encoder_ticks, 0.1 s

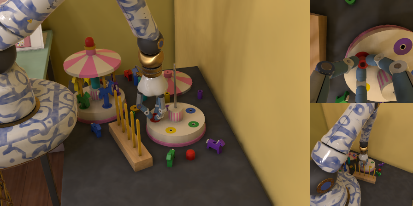R joints 10 45 26 116 -40 27 49, 458 90 62, 0 2 -100, 100 -5 0, 13, tips 0 -13 147, 15 8 147, -11 6 147. Torso joints 570. Base. Camera 313 -905 759, 12 83 -55, 98 -18 -4
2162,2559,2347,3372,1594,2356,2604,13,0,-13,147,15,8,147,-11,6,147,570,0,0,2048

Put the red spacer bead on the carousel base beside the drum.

2157,2565,2338,3374,1587,2341,2609,0,0,-9,145,9,4,144,-7,5,145,570,0,0,2048
